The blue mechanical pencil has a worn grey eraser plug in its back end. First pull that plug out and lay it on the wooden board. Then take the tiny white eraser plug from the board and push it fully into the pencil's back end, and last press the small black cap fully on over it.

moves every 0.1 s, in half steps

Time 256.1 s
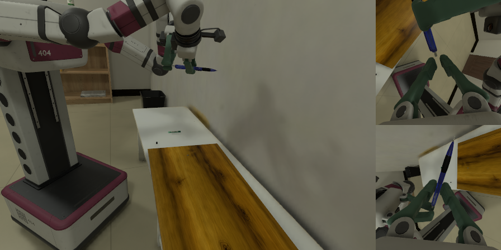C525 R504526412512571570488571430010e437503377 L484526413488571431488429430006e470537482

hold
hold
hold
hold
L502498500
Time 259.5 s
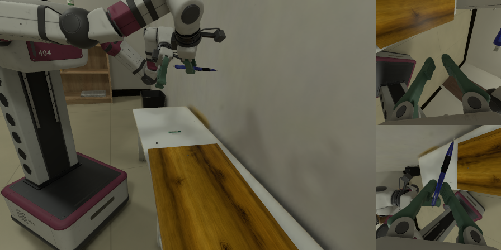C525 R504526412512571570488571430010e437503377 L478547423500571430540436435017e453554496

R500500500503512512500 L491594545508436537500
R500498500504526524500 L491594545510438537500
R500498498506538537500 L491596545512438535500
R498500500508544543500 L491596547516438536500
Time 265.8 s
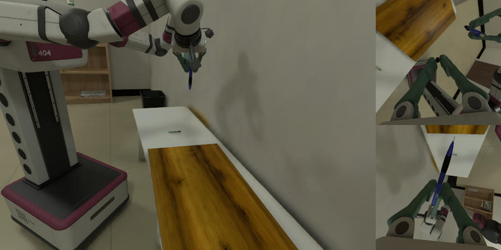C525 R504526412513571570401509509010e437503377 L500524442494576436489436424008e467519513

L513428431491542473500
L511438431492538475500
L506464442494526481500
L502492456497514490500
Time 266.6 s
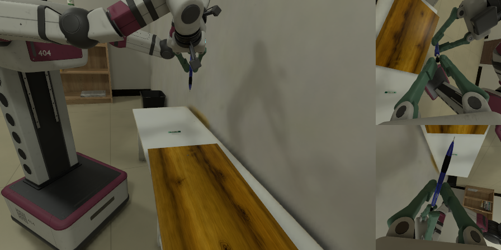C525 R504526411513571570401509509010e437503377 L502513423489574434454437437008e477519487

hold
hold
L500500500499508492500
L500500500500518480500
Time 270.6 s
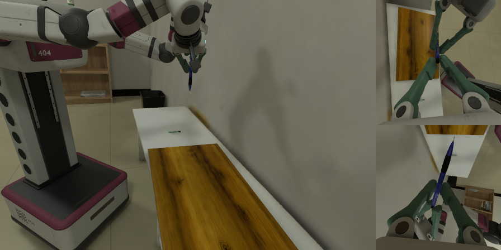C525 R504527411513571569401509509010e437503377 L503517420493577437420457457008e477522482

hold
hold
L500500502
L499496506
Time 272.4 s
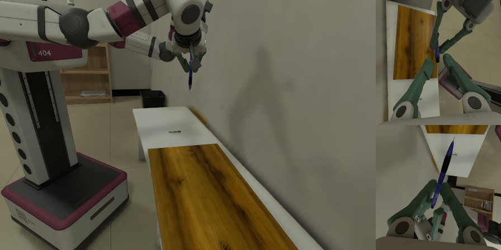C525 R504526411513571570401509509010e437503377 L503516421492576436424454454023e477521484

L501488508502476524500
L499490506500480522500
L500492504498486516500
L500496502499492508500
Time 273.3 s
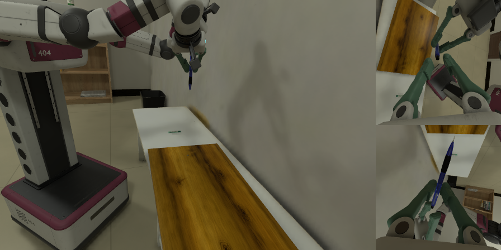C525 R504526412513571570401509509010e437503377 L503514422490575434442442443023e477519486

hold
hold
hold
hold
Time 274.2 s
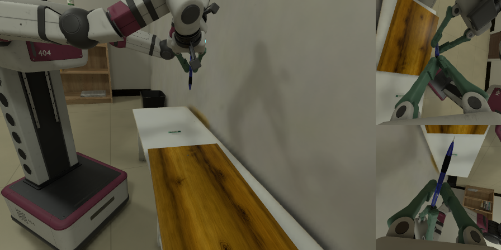C525 R504526412513571570401509509010e437503377 L503514422490575434442442443000e477519486

L500504496
L500504496
L498504496
L498504496
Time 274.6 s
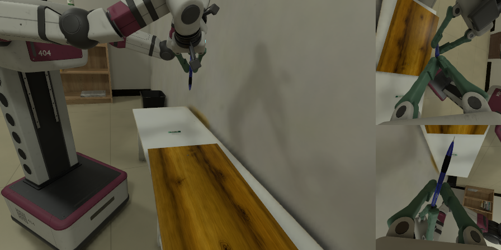C525 R504526411512571569401509509010e437503377 L503515421490575434442442443000e477520485

L498504496
L498504496
L499506494
L499506494
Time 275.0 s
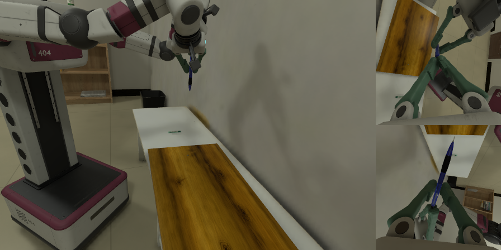C525 R504527411512571569401509509010e437503377 L503515421490575434442442443000e477520485

hold
hold
L499506494
L499508492
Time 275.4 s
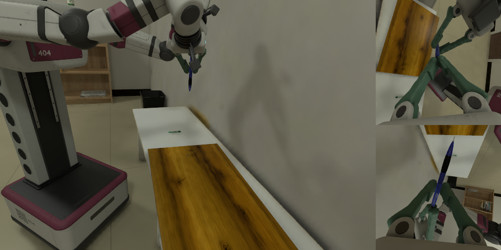C525 R504527411513571569401509509010e437503377 L503515421490575434442442443000e477520484

L499508492
L499508492
hold
hold
L496504496
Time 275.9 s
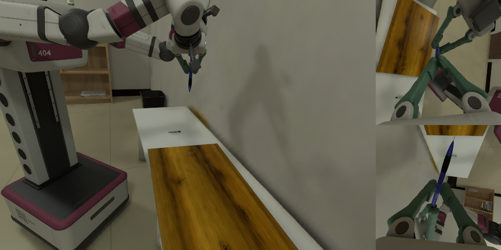C525 R504527410513571569401508509010e437503377 L503516420490575434442442443000e477521484

L498502498
L498498502
L497494506
L499488512
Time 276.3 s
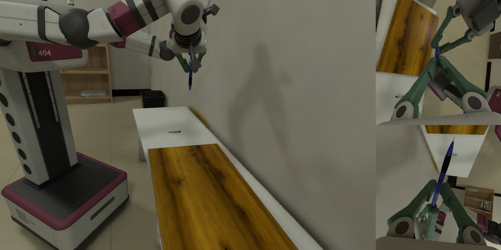C525 R504526411513571570401509509010e437503377 L503515422490575434442442443000e477520485

L498484516500500500516
L500486516
L501488512
hold
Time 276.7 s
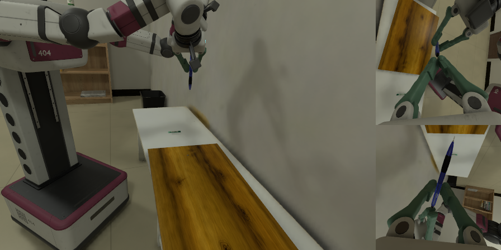C525 R504526412513571570401509509010e437503377 L503512425490575434442442443002e477517488

hold
hold
hold
hold
hold
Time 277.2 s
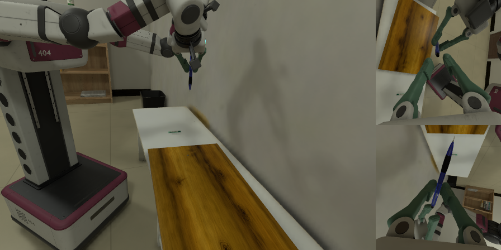C525 R504526412513571570401509509010e437503377 L503512425490575434442442443022e477517488

R500500500500496498500 L506498501500496502500
R500500500499490490500 L512496499501492508500
R500498500495474473500 L520494500501488514500
R498500500492456457500 L528494499500482518500
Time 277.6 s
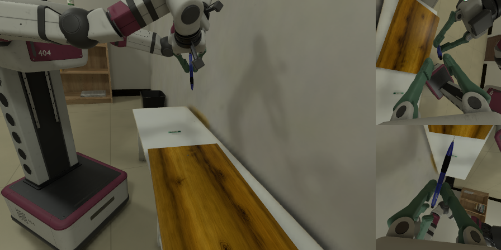C525 R504526411512571570402519498010e437503377 L506511425489574434449439440022e478516487

R498500500491448449500 L530494499500480518500
R500500500490444445500 L530494499500482518500
R500500500490440443500 L530494499500482518500
R500498500490440443500 L530494501500480518500
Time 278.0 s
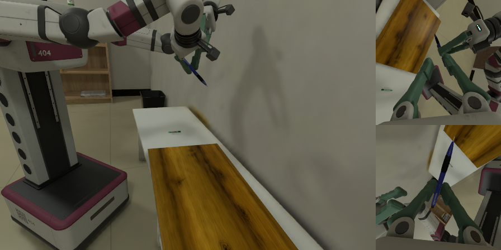C525 R504526412512571570427554458010e437502377 L513510424487573433468433434022e479512483

R500498500490442443500 L530494499498480518500
R498500500492444445500 L526496497498482516500
R498500500492454455500 L517506488501486512500
R500500500495466467500 L510518479501490506500
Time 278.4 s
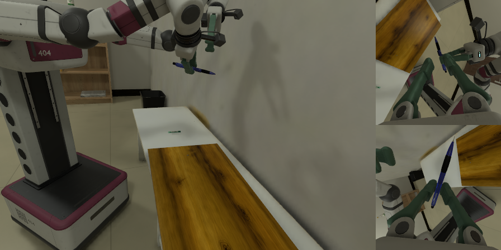C525 R504526412512571570477570433010e437503377 L518510423487571431485429431022e480510479

R500500500498482482500 L501526472500496502500
L495532467
L493536465
L494536463
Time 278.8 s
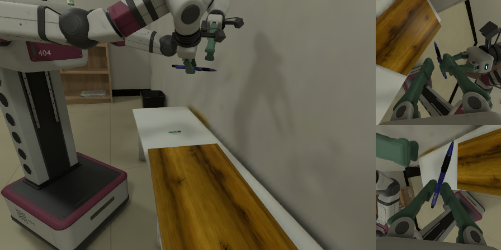C525 R504526412512570570488571431010e437503377 L518517416487571430487429430022e479515475

L493534465
L493532469
L494524475
L496518481
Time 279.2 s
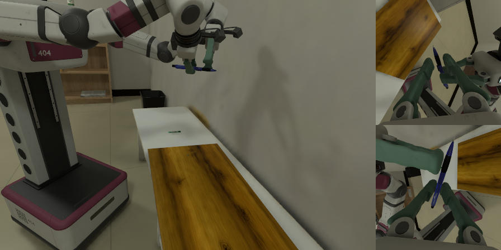C525 R504526412512570570488571431010e437503377 L517523409487571430487429431022e478521470

L497514488
L499508492
hold
L500500498
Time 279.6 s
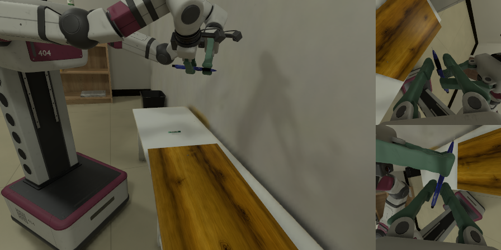C525 R504526412512570570488571431010e437503377 L516526407487571430487429430022e477522468

hold
hold
L500502502
L500502504
hold
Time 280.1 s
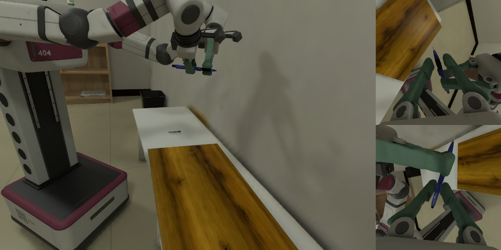C525 R504526412512570570488571431010e437503377 L516526408488571430487429430022e477522468

hold
hold
L500500500500500500478
hold
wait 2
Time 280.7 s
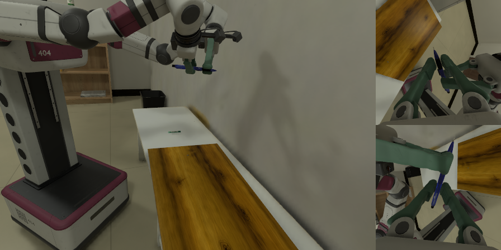C525 R504526412512570570488571431010e437503377 L516526408488571430487429431010e477522468

hold
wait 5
R500500500500500500514
hold
hold
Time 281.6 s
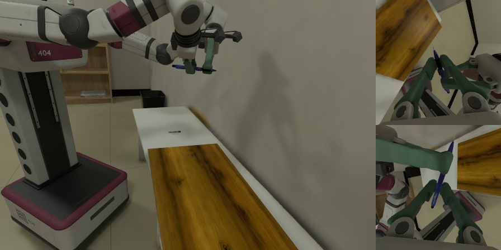C525 R504526412513571570488571431010e437503377 L516526408488571430487429430009e477522468

hold
hold
hold
hold
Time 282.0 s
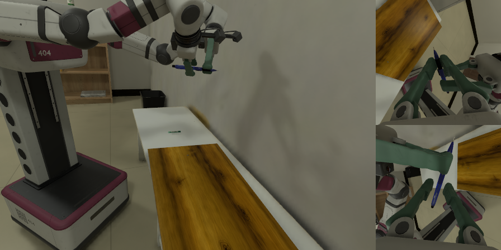C525 R504526412513571570488571431024e437503377 L516526408488571430487429430009e477522468

hold
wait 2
R497492492 L500504504
R496484483 L501510510
R497476472 L502516518502496502500
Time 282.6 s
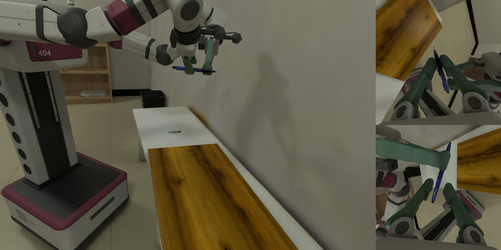C525 R503524409513571570488571431024e437503376 L517528409488571430488429430009e477523469

R500472458498504500500 L501524530503490508500
R504472438498510498500 L497536552506474519500
R510474421498514496500 L495544572511458529500
R511476411498516496500 L492550582512450537500
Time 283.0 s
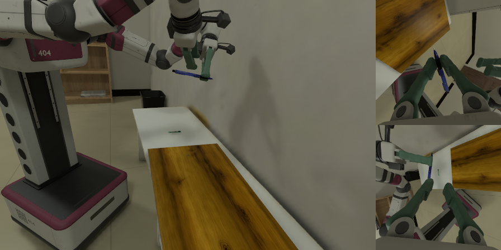C525 R505518394520571567483570431024e436499369 L516536422493573433517434427009e474529480

R509474408497518494500 L489554585514446542500
R507474406497520494500 L487556585514442544500
R503476406496520496500 L483558585516440544500
R500474405496518496500 L480562582518434544500
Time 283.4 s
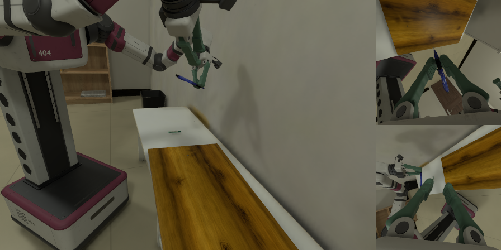C525 R506512373532572562476569432024e434496358 L513549441497579439568457441009e467535498

R497474411498518496500 L478564578518430544500
R495480429498514496500 L474564576516430542500
R497486449498510496500 L472566574516430540500
R498492476498506498500 L470566573516428538500
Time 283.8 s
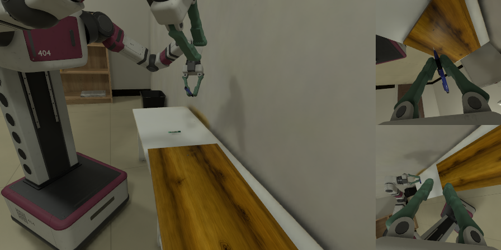C525 R505508359540571558472570434024e431493351 L507564458502586450598488484009e457539513

L468568573516426538500
L467568571514426536500
L465568569517424532500
L463568569517424530500
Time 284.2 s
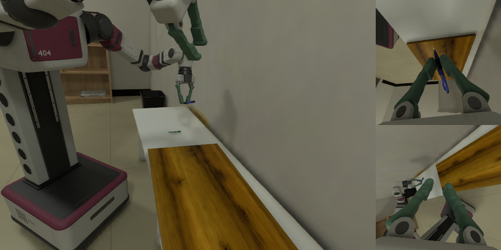C525 R505508359540571557471569434024e431493351 L500579474505593463590512542009e445541523

L461568568517424528500
L459568568517424526500
L457568568518424522500
L457568566518424520500
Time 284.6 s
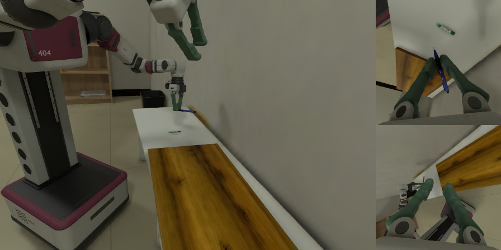C525 R505508359540571557471569434024e431493351 L491595489505597478548517586009e433545528

L455568566518424518500
L455568566519424514500
L455568564519426512500
L456566558517432510500
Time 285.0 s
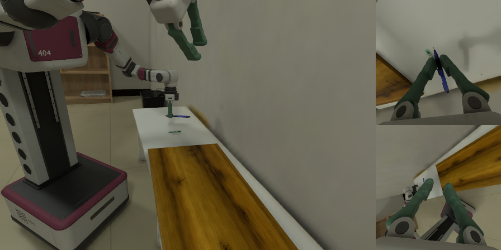C525 R505508359540571557471569434024e431493351 L481610504502600493491507599009e422551527

L461566550516442506500
L474562534512464503500
L490556515506484503500
L498544504502494500500
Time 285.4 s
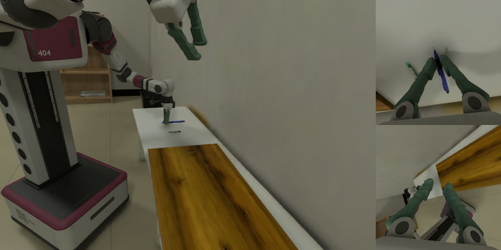C525 R505508359540571557471569434024e431493351 L476623510500600500468500595009e416558522

L500534498
L500522498
L500510500
hold
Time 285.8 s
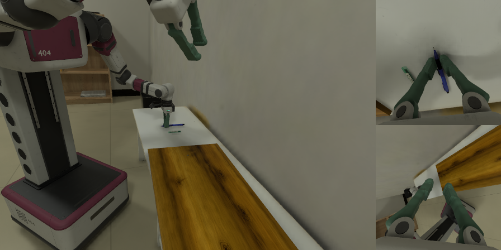C525 R505508359540571557471569434024e431493351 L476627510501600500468500595009e416561518

L500500500
hold
hold
L500500500500500500515
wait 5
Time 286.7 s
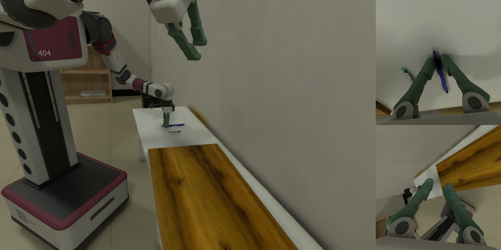C525 R505508359540571557471569434024e431493351 L476627510500600500468500595018e416560519

hold
hold
hold
hold
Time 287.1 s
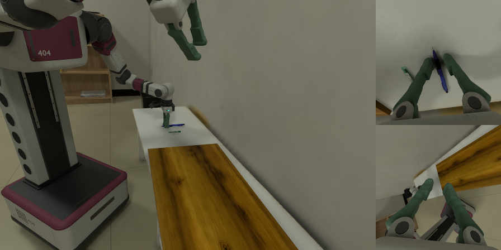C525 R505508359540571557471569434024e431493351 L476627510500600500468500595024e416560519

L500492498
L500480498
L500460500
L500442500500500500536
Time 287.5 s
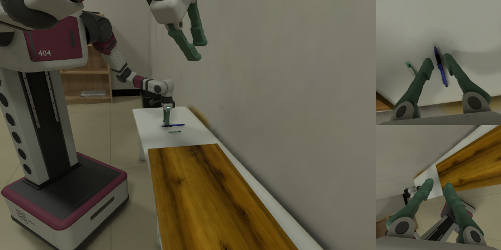C525 R505508358540571557471569434024e431493351 L476621510501600500468500595024e416558522

L500444500
R500500500 L500456500
L500474500
hold
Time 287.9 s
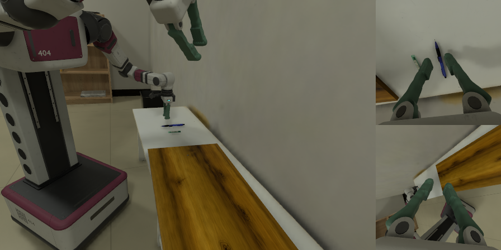C525 R505508358540571557471569434024e431493351 L476612510501600500468500595032e417552528

hold
hold
hold
hold
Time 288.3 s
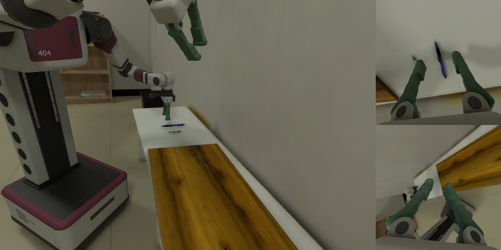C525 R505508359540571557471569434024e431493351 L476613510500600500467500595060e417552528

hold
hold
hold
hold
